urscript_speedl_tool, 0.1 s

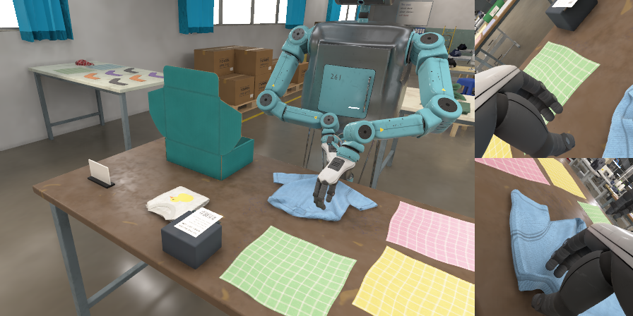R 379 572 1077, -1 99 -10, -10 -10 -99, 36, tips 15 21 124, 21 72 125, 4 72 126. L 274 502 810, 0 100 0, 72 0 70, 30, tips 15 -24 125, 21 -70 125, 4 -70 126. Base. Camera 1395, 1 42 91, 100 -3 0

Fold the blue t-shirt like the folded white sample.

speedl(in_tool([-0.007, -0.002, -0.100, 0.00, 0.00, 0.00]), a=5) # right
rq_move(160) # right
set_thumb([0.000, 0.000, 0.000]) # right
set_index([0.000, 0.000, 0.000]) # right
set_middle([0.000, 0.000, 0.000]) # right
speedl(in_tool([0.000, 0.000, 0.000, 0.00, 0.00, 0.00]), a=5) # left
rq_move(174) # left
set_thumb([0.000, 0.000, 0.000]) # left
set_index([0.000, 0.000, 0.000]) # left
set_middle([0.000, 0.000, 0.000]) # left
set_base([0.000, 0.000, 0.00])
